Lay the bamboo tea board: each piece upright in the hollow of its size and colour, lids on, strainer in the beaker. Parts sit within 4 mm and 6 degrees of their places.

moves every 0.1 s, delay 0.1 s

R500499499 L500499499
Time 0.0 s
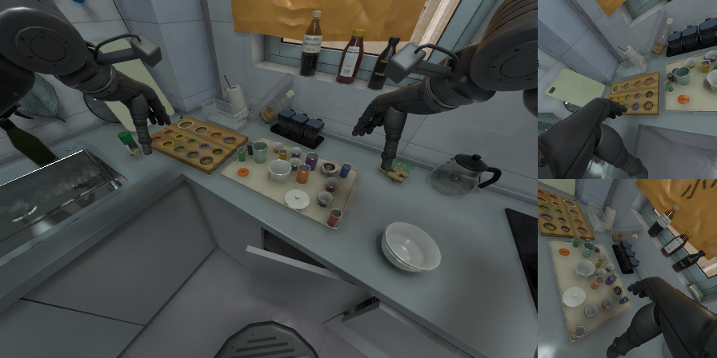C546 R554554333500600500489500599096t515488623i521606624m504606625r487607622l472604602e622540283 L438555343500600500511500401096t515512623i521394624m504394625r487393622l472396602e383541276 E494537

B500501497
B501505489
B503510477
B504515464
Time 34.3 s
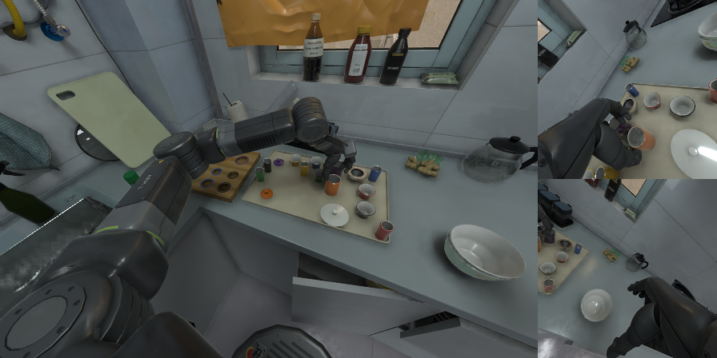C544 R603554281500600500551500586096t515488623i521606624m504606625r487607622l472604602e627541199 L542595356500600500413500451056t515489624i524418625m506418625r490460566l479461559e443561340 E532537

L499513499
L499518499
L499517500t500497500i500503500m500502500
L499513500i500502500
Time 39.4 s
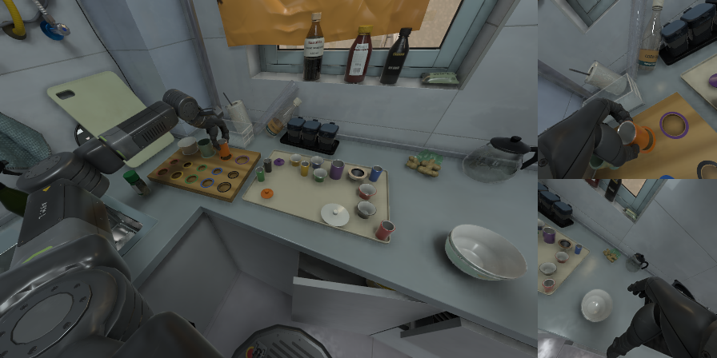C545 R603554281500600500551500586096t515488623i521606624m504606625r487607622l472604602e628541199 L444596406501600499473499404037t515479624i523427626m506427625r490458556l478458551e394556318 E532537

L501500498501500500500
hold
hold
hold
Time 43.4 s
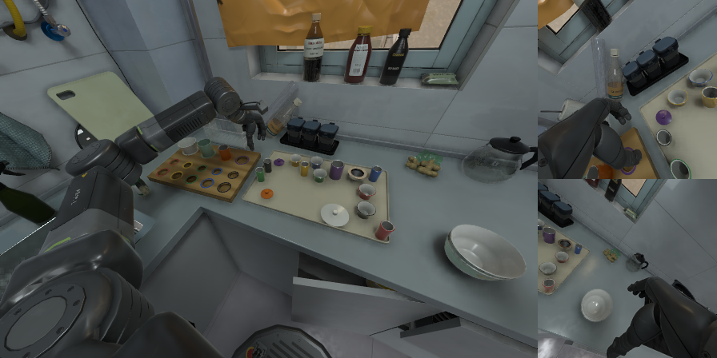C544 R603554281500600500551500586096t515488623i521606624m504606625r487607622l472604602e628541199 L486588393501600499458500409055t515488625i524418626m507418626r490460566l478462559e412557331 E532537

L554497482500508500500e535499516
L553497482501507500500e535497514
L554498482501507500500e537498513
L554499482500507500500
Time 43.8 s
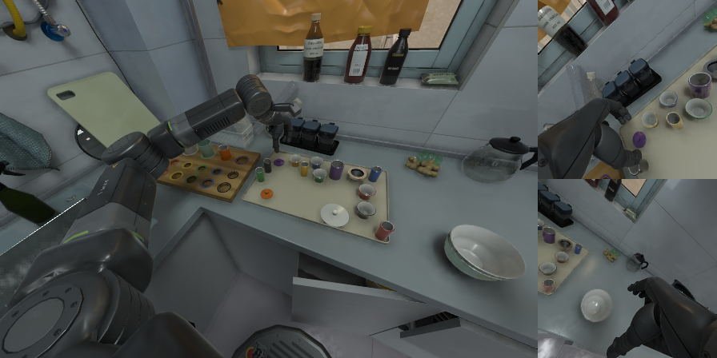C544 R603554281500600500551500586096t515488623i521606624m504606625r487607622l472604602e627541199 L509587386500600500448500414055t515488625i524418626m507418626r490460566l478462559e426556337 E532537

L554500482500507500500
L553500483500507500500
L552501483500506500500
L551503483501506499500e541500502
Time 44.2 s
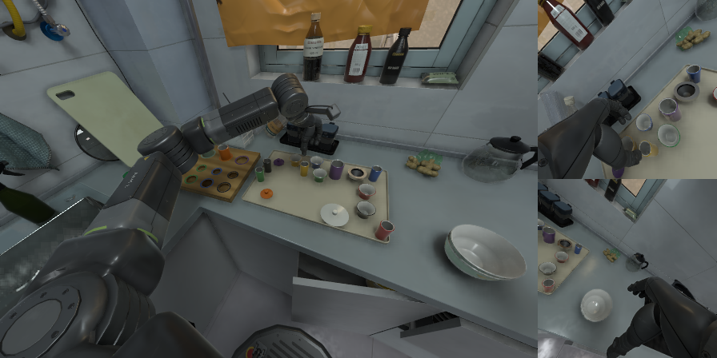C545 R603554281500600500551500586096t515488623i521606624m504606625r487607622l472604602e627541199 L531588379499600499440499420055t515488625i524418626m507418626r490460566l478462559e444556340 E532537

L545507484501505499500e537500500
L534510488
L520512492500502500500
L508511497
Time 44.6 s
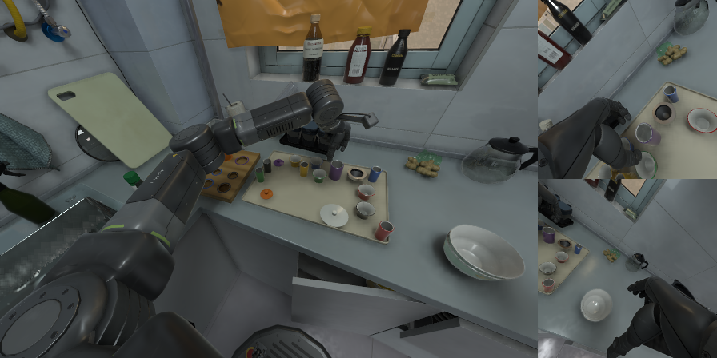C544 R603554281500600500551500586096t515488623i521606624m504606625r487607622l472604602e627541199 L549592374500600500435500424055t515488625i524418626m507418626r490460566l478462559e456558341 E532537

L500509500
L498505500
hold
L499500499
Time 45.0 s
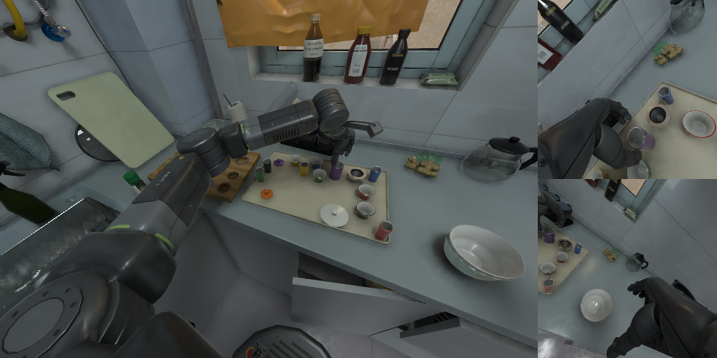C544 R603554281500600500551500586096t515488623i521606624m504606625r487607622l472604602e627541199 L550595373500600500435500424055t515488625i524418626m507418626r490460566l478462559e457559340 E532537

hold
hold
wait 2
L498498500
L497499501
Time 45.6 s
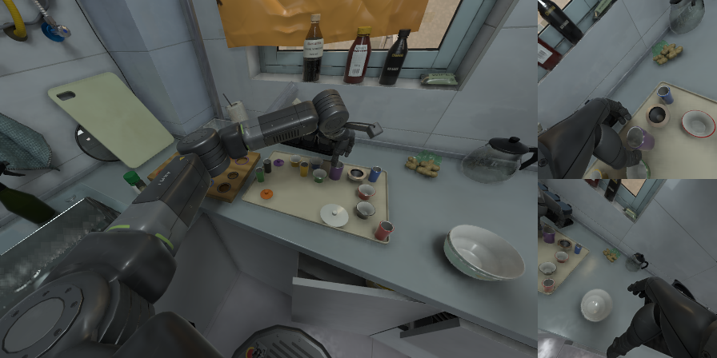C544 R603554281500600500551500586096t515488623i521606624m504606625r487607622l472604602e627541199 L550595373500600500435500424055t515488625i524418626m507418626r490460566l478462559e456559340 E532537

hold
hold
hold
L499505500
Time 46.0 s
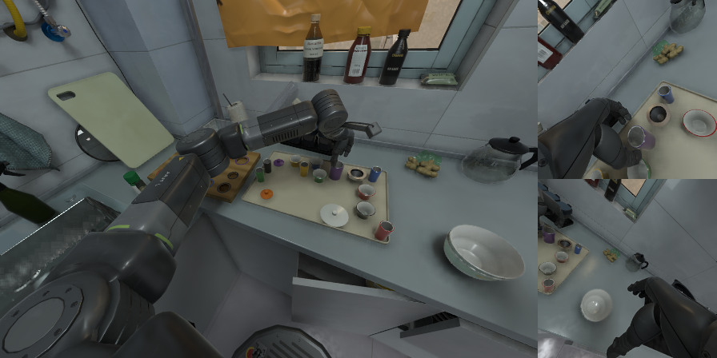C544 R603554281500600500551500586096t515488623i521606624m504606625r487607622l472604602e627541199 L549595374500600500435500424055t515488625i524418626m507418626r490460566l478462559e456559340 E532537

L499512500
L498517500
L498517500t500498500i500502500m500502500
L499513499t500497500i500501500
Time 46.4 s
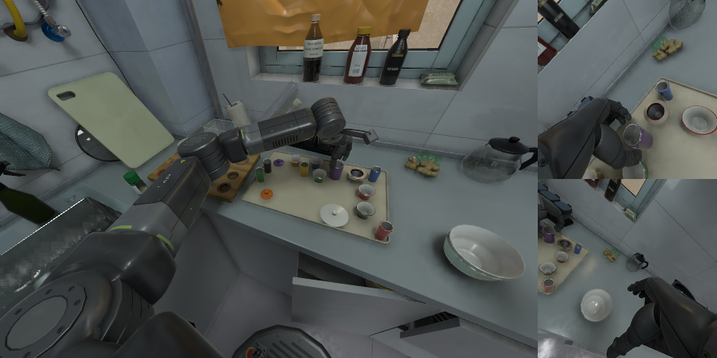C544 R603554281500600500551500586096t515488623i521606624m504606625r487607622l472604602e627541199 L549602374500600500435500424055t515488625i524418626m507419626r490460566l478462559e456563340 E532537

L499508499t500492499i500504499m500505499r500500498l501499499
L499503499t500499500i500501500m500501500r500500501l501499501
L499500500t500501500i500501500r500500501l500500501
hold
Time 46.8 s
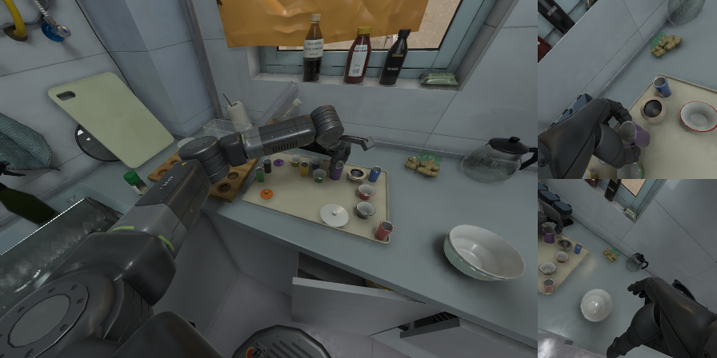C544 R603554281500600500551500586096t515488623i521606624m504606625r487607622l472604602e627541199 L549604374500600500435500424049t515485625i524420626m507421626r490460566l479461560e455564340 E532537

Lt500494500i500506500m500506500
Lt500488500i500511500m500512500
Lt500497500i500502500m500502500
Lt501493498i499503499m500503498r500500498l501499498
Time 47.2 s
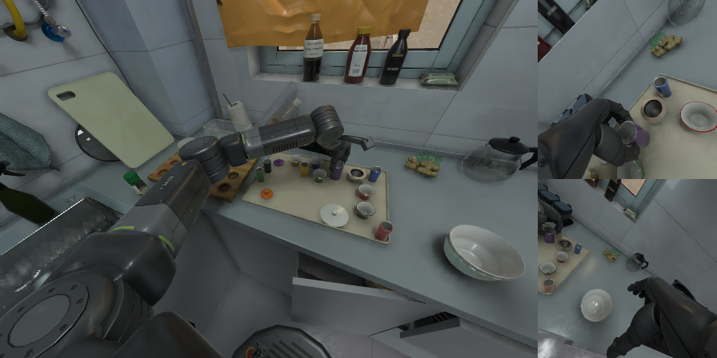C544 R603554281500600500551500586096t515488623i521606624m504606625r487607622l472604602e627541199 L549604374500600500435500424039t515481625i524426626m507427626r490460566l478461560e456564340 E532537

Lt501487497i499505499m499505498r500500497
Lt501486497i499507499m499507498r500500497l501500497
L499497499i499508498m500507498r500500497l500500497
L499493499t500487497m500507498r500500497
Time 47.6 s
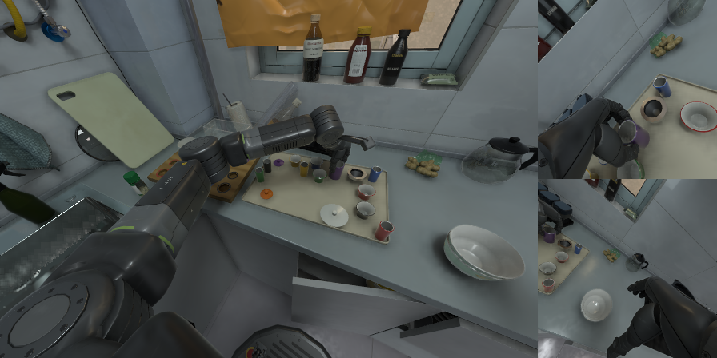C544 R603554281500600500551500586096t515488623i521606624m504606625r487607622l472604602e627541199 L549604374500600500435500424037t515479624i523426625m506427625r490460563l479461556e456564340 E532537

L499488500i500508499r500500497l500500498
L499483500t500486497i500507499r500500497l501499498
L499482499
L499485499r500499497l500499498
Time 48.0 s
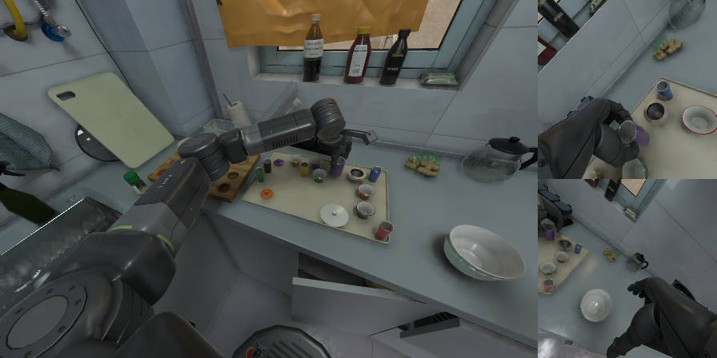C544 R603554281500600500551500586096t515488623i521606624m504606625r487607622l472604602e627541199 L549598374500600500435500424037t515479624i524427625m506427625r490460559l479460554e456561340 E532537

L499490500
L499494500
Lt501486498r500499499l500499498
hold
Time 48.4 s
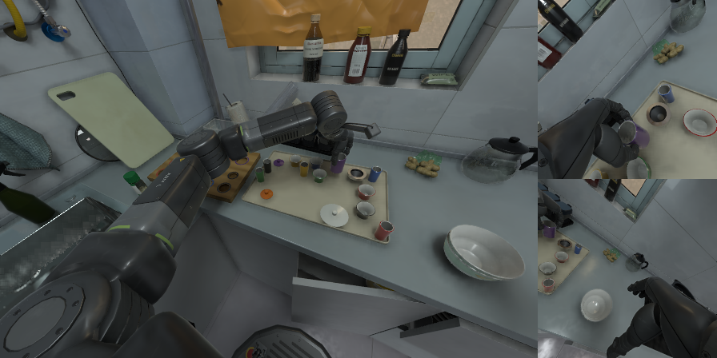C544 R603554281500600500551500586096t515488623i521606624m504606625r487607622l472604602e627541199 L549596374500600500435500424037t515479624i524427625m506427625r490459557l478459552e456560340 E532537

hold
L497494500i499507499r499498499e499494501
L494487501500499500500
L482480505500498500500
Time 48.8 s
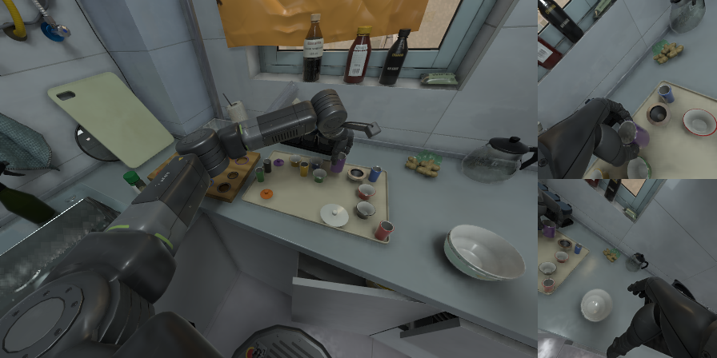C544 R603554281500600500551500586096t515488623i521606624m504606625r487607622l472604602e627541199 L548594374500600500435500424037t515479624i524427625m506427625r490457556l478458551e455558340 E532537

L470479508500497500500
L457481512500496499500
L450485514500495499500
L446490515500494500500
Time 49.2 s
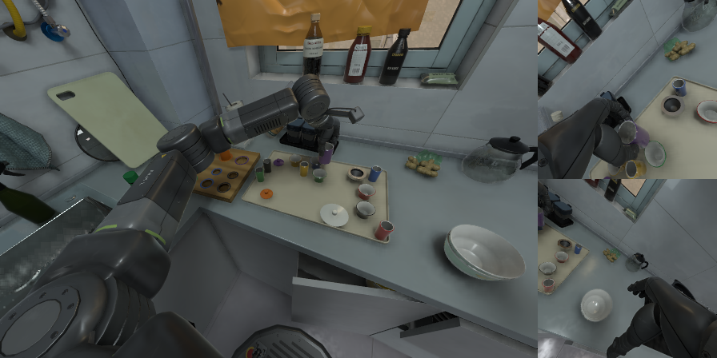C544 R603554281500600500551500586096t515488623i521606624m504606625r487607622l472604602e627541199 L533586379500600500439500420037t515479624i524427625m506427625r490457556l478458551e442556340 E532537

L447494515500494500500e459497494
L447496515499494500500e460497492
L447497515499493500500e462498490
L447498515500493500500e463500488
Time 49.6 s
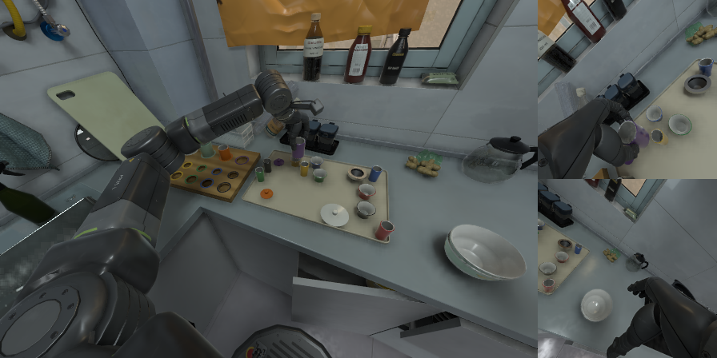C544 R603554281500600500551500586096t515488623i521606624m504606625r487607622l472604602e627541199 L511585385501600500447500415037t515479624i524427625m506427625r490457556l478458551e425555337 E532537

L447499515500493500500e463500486
L446500515500493500500
L447501515499493500500
L448503514499494500500
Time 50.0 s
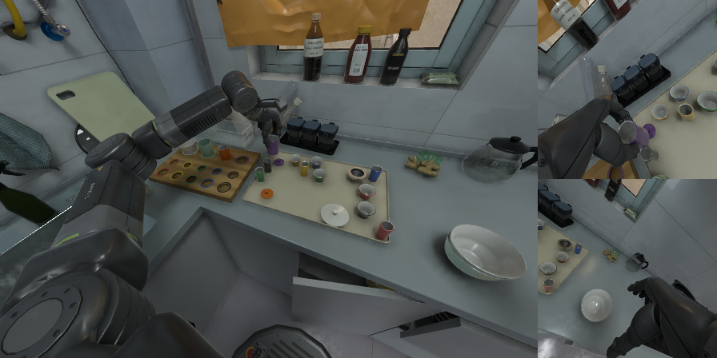C545 R603554281500600500551500586096t515488623i521606624m504606625r487607622l472604602e628541199 L489585391501600499456500410037t515479624i524427625m506427625r490457556l478458551e411555331 E532537

L447505515500494500500
L448508514500494500500
L452511513500495500500
L464515510500497500500
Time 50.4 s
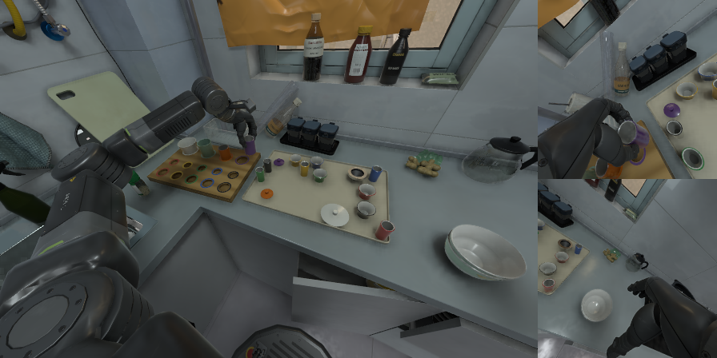C544 R603554281500600500551500586096t515488623i521606624m504606625r487607622l472604602e628541199 L468589397501600499463500407037t515479624i524427625m506427625r490457556l478458551e400556324 E532537

L477516506501498500500
L490514502
L497510500
L500506499
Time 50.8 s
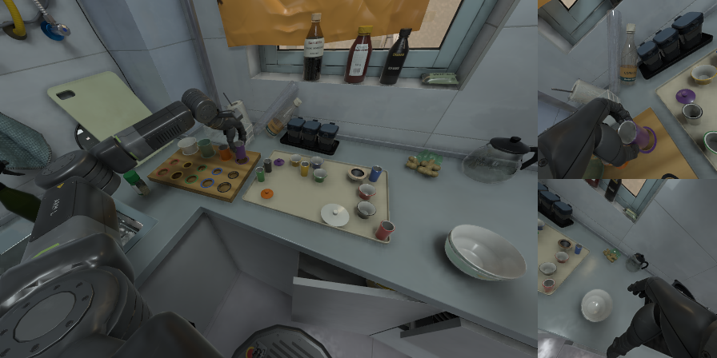C545 R603554281500600500551500586096t515488623i521606624m504606625r487607622l472604602e628541199 L462595399502600500465500406037t515479624i524427625m506427625r490457556l478458551e397557321 E532537

L501502498
hold
L500499499
hold
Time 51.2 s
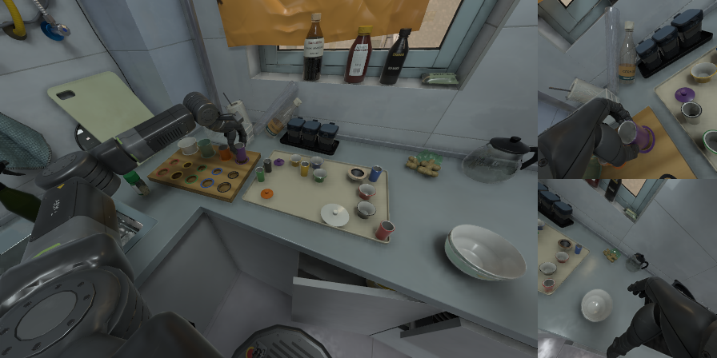C544 R603554281500600500551500586096t515488623i521606624m504606625r487607622l472604602e628541199 L462596399501600500465500406037t515479624i524427625m506427625r490457556l478458551e397557321 E532537

hold
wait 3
L501498498
hold
L501498498
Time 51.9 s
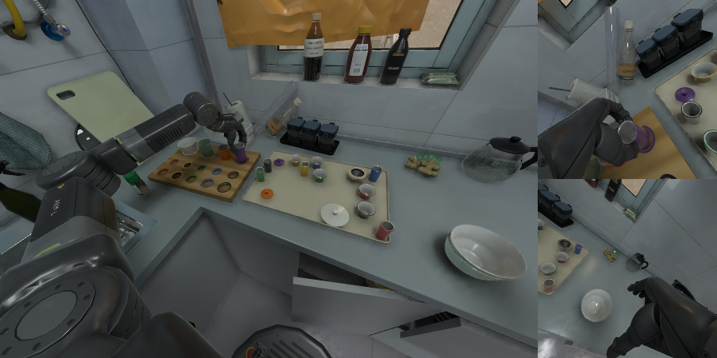C545 R603554281500600500551500586096t515488623i521606624m504606625r487607622l472604602e628541199 L462596399501600500465500406037t515479624i524427625m506427625r490457556l478458551e397557321 E532537

hold
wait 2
L500502499
L500506498
L500508498
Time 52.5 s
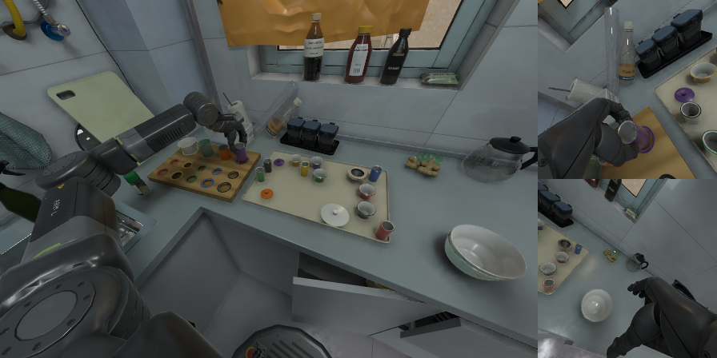C544 R603554281500600500551500586096t515488623i521606624m504606625r487607622l472604602e628541199 L462597399501600500465500406037t515479624i524427625m506427625r490457556l478458551e397558321 E532537

L500508499
L500506499
L500504499t501489498i499506499m500504499
L500502499t500496500i500502500m500502500
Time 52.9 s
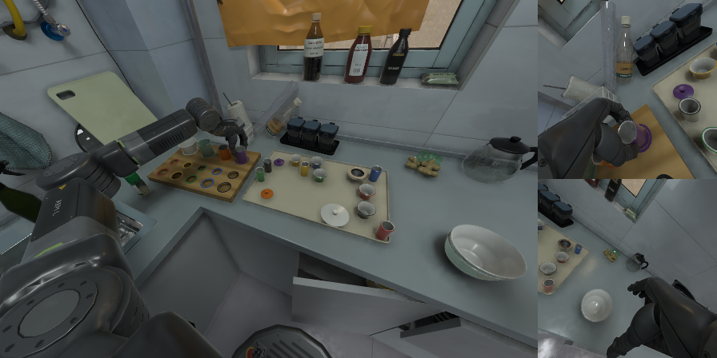C545 R603554281500600500551500586096t515488623i521606624m504606625r487607622l472604602e628541199 L462601398501600500465500406037t515479624i524427625m506427625r490457556l478458551e397558320 E532537

Lt500501500i500499500m500499500
Lt500501500i500499500m500499500
Lt500501500i500498500m500498500
Lt500502500i500498500m500498500
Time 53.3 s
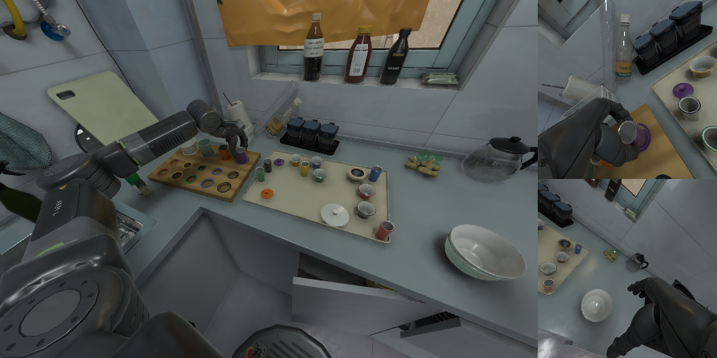C544 R603554281500600500551500586096t515488623i521606624m504606625r487607622l472604602e628541199 L462601399501600500465500406041t514481625i524425626m506426625r490457556l478458551e397559320 E532537

Lt500506500i500495500m500495500r500501501l500501501
Lt500507500i500494500m500494500r500501502l501503503
Lm500495500r500502506l500501504
Lr500501504l500501503
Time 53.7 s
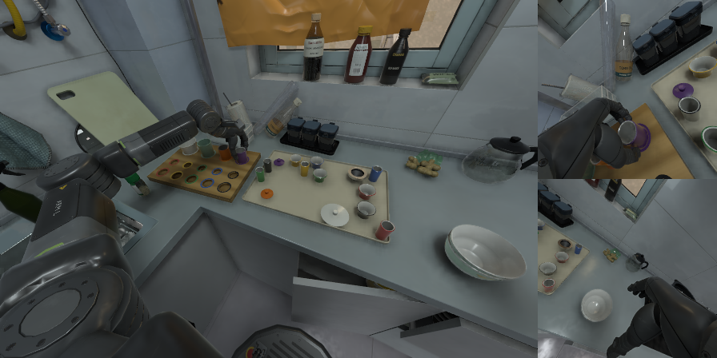C544 R603554281500600500551500586096t515488623i521606624m504606625r487607622l472604602e628541199 L462601399501600500465500406052t514487625i524419626m506420625r490458558l478460553e397559320 E532537

Lt501501500l501501505
L500495499r500500502l501501504
L500489499l501500504e501495501
L502482497r500500502l500500502e501494501
